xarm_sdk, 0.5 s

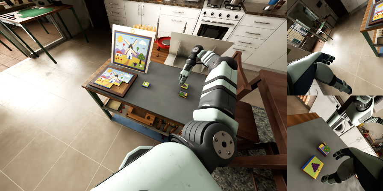R 387 -523 71, 0 2 -100, -43 90 2, 62, tips 13 2 105, 20 76 105, 5 76 105, -8 34 55. L 453 378 262, 0 1 -100, -99 -15 0, 81, tips 13 10 103, 18 -89 104, 3 -89 105, -11 -90 102. Base. Head -30 55. Camera 115 -38 576, 49 -29 -82, -50 -87 0
right.set_servo_cartesian([386.8, -523.0, 70.8, 178.8, 0.6, -154.6])
right.set_gripper_position(654)
right.move_thumb(12.6, 1.7, 104.5)
right.move_index(20.3, 76.2, 105.5)
right.move_middle(5.3, 76.4, 105.3)
right.move_ring(-8.2, 33.8, 55.3)
left.set_servo_cartesian([452.8, 377.6, 261.6, -179.9, 0.3, -81.3])
left.set_gripper_position(850)
left.move_thumb(12.6, 10.3, 103.3)
left.move_index(17.7, -89.0, 104.3)
left.move_middle(3.4, -89.5, 105.3)
left.move_ring(-10.5, -90.1, 102.1)
base.move(0.0, 0.0, 0.0)
head.move(-30.1, 55.0)

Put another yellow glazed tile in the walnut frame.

right.set_servo_cartesian([369.9, -551.0, 66.6, 179.2, 0.6, -149.4])
right.set_gripper_position(659)
right.move_thumb(12.8, 1.7, 104.5)
right.move_index(20.2, 76.4, 105.4)
right.move_middle(5.3, 76.1, 105.3)
right.move_ring(-8.2, 34.0, 55.5)
left.set_servo_cartesian([453.1, 378.1, 261.3, -179.9, 0.2, -81.3])
base.move(0.1, 0.1, 0.0)
